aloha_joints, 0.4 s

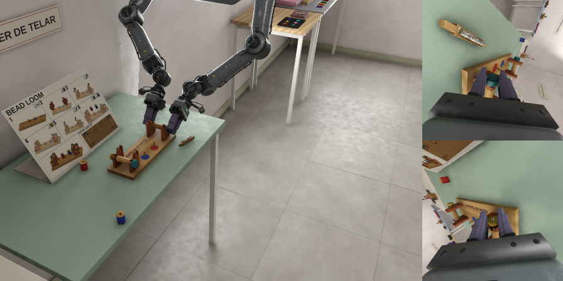R joints 49 17 -92 69 -11 -50 9, 601 -52 59, 66 1 -75, -75 -2 -66, 24. L joints 39 15 -96 64 34 -47 -19, 599 66 58, 87 2 -50, 50 0 87, 29. Torso joints 702. Base. Camera 1778 798 952, -75 -35 -57, -43 90 1
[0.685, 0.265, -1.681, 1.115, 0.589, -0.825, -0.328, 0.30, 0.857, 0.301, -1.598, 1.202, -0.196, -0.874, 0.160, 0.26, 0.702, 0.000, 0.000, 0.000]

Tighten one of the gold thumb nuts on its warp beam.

[0.685, 0.265, -1.683, 1.115, 0.591, -0.826, -0.329, 0.21, 0.866, 0.138, -1.195, 0.887, -0.819, -0.782, 0.184, 0.19, 0.701, 0.000, 0.000, 0.000]
